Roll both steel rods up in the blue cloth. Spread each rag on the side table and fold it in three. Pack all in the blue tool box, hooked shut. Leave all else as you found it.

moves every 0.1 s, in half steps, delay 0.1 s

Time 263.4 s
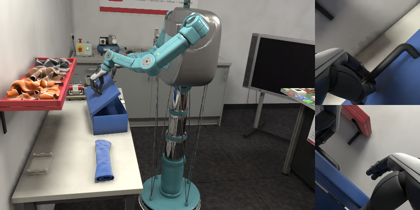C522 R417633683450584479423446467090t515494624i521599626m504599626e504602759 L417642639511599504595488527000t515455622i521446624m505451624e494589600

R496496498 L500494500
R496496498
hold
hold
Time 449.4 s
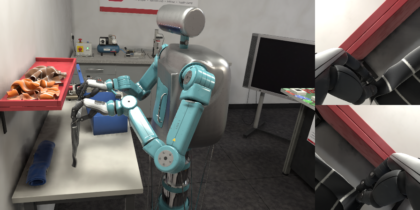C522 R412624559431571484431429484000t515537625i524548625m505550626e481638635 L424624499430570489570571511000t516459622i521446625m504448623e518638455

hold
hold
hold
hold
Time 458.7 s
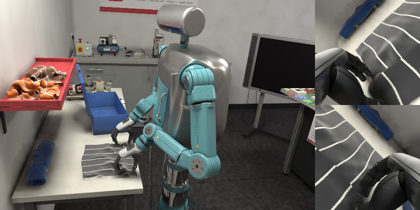C522 R462687569497600499402497479050t515514624i521579626m504579625e510642645 L474687508497600500598503519050t515486624i521420626m504421625e550643458

R478462495500500509500 L477462497498500510500
R480472496499500508500 L479472497
R484482497 L484482497498500504500
R492492499499500502500
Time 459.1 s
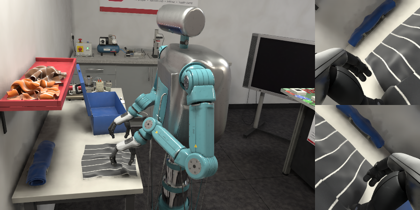C522 R458678568491600499402491480050t515514624i521579626m504579625e508643644 L470679507491600498598510519050t515486624i521420626m504421625e547643457

R496498498
hold
L500500500
R498500499 L498500499
R488500497499500502500e487498501 L486500498501500503500
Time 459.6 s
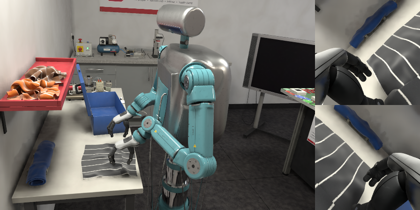C522 R457677568490599498403490480050t515514624i521579626m504579625e508643643 L469678507490599498598511519050t515486624i521420626m504421625e546643457

R474500495 L471500496500500504500
R455502493498498504500 L453500492498500504500
R440502491498498505500 L441502489498502505500
R432502490499498508500 L431502489499502506500
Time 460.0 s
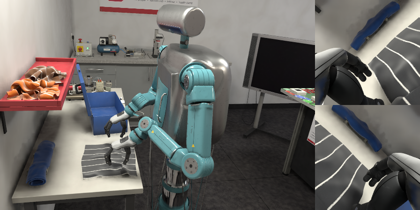C522 R452677567488599498403488479050t515514624i521579626m504579625e504642643 L463678506488599498597513519050t515486624i521420626m504421625e543644458

R427502487499498508500 L425502487499500508500e453498503
R424504488499498508500 L424504488499500508500e452498505
R423506490497498507500 L426504489499500508500e456498507
R423508490497500507500 L426506489500500509500e458498510
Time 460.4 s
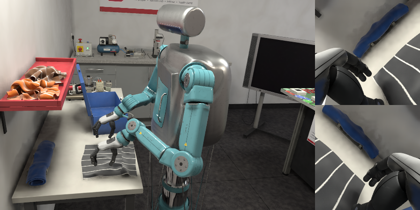C522 R436678564483598497404483478050t515514624i521579626m504579625e496642639 L448678503483598496597518518050t515486624i521420626m504421625e533644459

R422510489497500507500 L426510489500500509500e458498512
R422520489499500508500 L429520488499500506500e459498515
R426528489 L434528491500500504500e461498518
R448532494498500504500 L452532494500500504500e473498517
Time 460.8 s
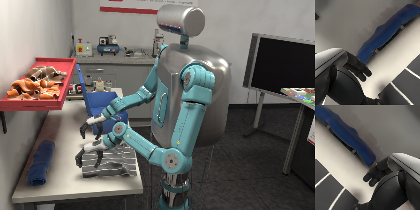C522 R419681562478597495405478478050t515514624i521579626m504579625e489642634 L432681501478597496596523518050t515486624i521420626m504421625e524643462

R472534499 L473534497
R491530500 L490530498499500502500
R497524501 L496524498
R500514500 L498514499
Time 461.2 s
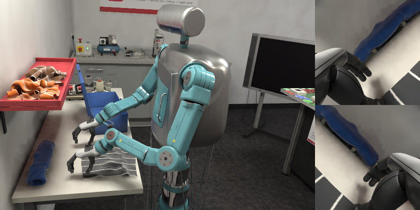C522 R412688561477597494405476478050t515514624i521579626m504579625e486642631 L425687500476597496595524518050t515486624i521420626m504421625e520643465

R500506500
hold
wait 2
R500502500 L500502500
R500504500 L500506500
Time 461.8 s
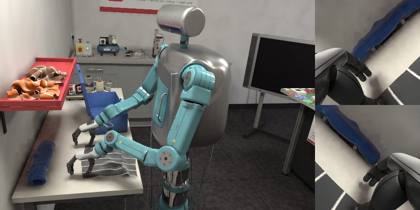C522 R412689561477597494405476478050t515514624i521579626m504579625e487642630 L424689500476597496595525518050t515486624i521420626m504421625e520643465

R500506500 L500506500
R500508500 L500506500
R494508499 L495506498
R487508499 L486506496
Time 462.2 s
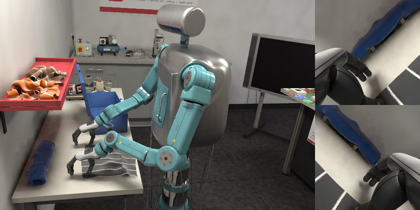C522 R412690561477597494405476478050t515515624i521579626m504579625e487642630 L424690500476597496595525518050t515485624i521420626m504421625e520643465

R477508497 L477506492
R474506495t501499501 L474506491
R469506495 L470506489
R469506495 L470506489
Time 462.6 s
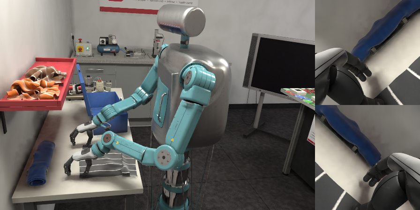C522 R408690560477597494405476478050t515515624i521579626m504579625e484642628 L421690499476597496595524518050t515485624i521420626m504421625e517643466

R469506495 L470506489t500501501
R469506495 L469506491
R469506495 L467506490
R471506496 L468506488
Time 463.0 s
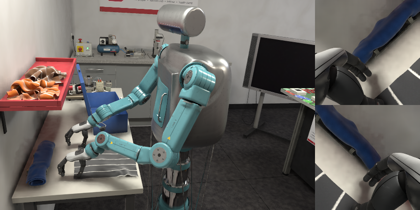C522 R402690559477597494405476478051t515514625i521579626m504579625e481641625 L415690497476597496595524518050t515486625i521420626m504421625e513641467

R469506495 L471506487t501500500
R471506496t501501500 L472506490
R476506496 L475506491
R484506497 L483506495
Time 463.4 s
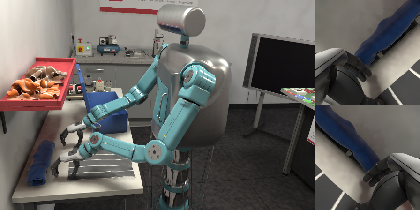C522 R396690558477597494405476478051t515514625i521579626m504579625e477639622 L408690495476597496595524518051t515486625i521420626m504421625e508640468

R489506500 L491506496
hold
Rt500500499
Lt501500499
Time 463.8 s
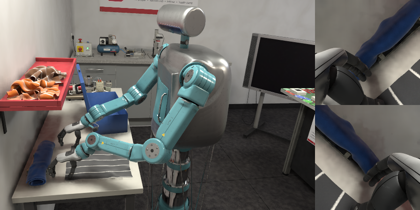C522 R394690557477597494405476478050t516514625i521579626m504579625e476639620 L406690494476597496595524518051t515486625i521420626m504421625e506639469

R499504502 L499504497
R499490502501500503500t499500500 L501492498
R501476503 L501476498
R503466503 L505466498
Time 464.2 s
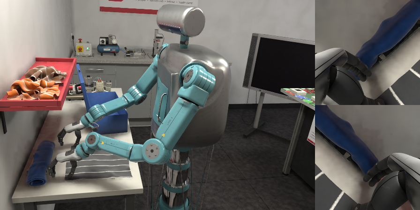C522 R394689557476597495406476478050t515515624i521579626m504579625e476639621 L406689494476597496595524518050t516486624i521420626m504421625e507639469

R509466504 L511464500t499500501
R525470507 L528470506
R545474511 L546476509
R567478512 L567480512
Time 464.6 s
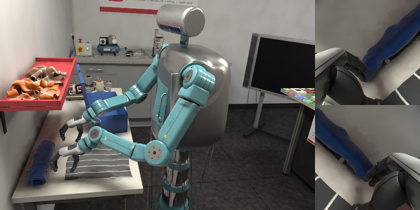C522 R398682559476597495406475478050t515515624i521579626m504579625e477639624 L410682495476597496595525518051t515486625i521420626m504421625e509639466

R579484513e540510539 L579482515e554512478
R587488512e544510539 L584488517e556512477
R587492512e546510534 L584494517
R582496512e548510530 L580498516
